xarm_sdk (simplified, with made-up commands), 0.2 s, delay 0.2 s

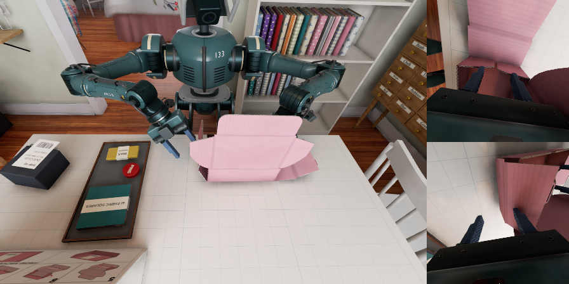R 496 -58 106, 22 51 -83, -15 86 49, 65. L 482 238 81, 2 0 -100, 100 1 2, 57. Base. Camera 902 3 584, -67 4 -74, 3 100 3
right.set_servo_cartesian([495.9, -57.7, 105.7, 149.3, 15.6, -179.0])
right.set_gripper_position(505)
left.set_servo_cartesian([482.4, 238.3, 80.7, 179.0, -0.2, 90.4])
left.set_gripper_position(443)
base.move(0.0, 0.0, 0.0)

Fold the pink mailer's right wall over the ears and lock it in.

right.set_servo_cartesian([496.7, 1.7, 96.1, 145.0, 22.8, -179.1])
right.set_gripper_position(506)
left.set_servo_cartesian([482.7, 237.9, 73.0, 179.7, 0.1, 90.2])
left.set_gripper_position(446)
base.move(-0.2, -0.1, 0.0)
